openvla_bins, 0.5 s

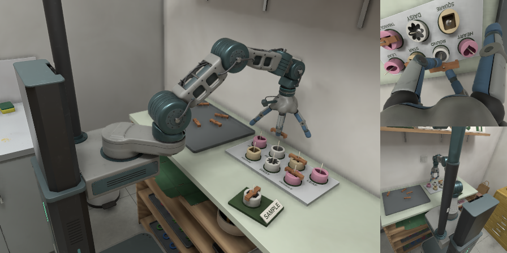R 364 15 1240, -4 88 47, 39 -42 82, 19, tips 0 -18 158, 113 0 147, 0 20 158, -112 0 148. Base. Camera 713, 3 -88 -47

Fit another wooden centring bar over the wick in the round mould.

133 134 127 128 128 128 7 128 128 128 128 128 128 128 128 128 128 128 128 128 128 128
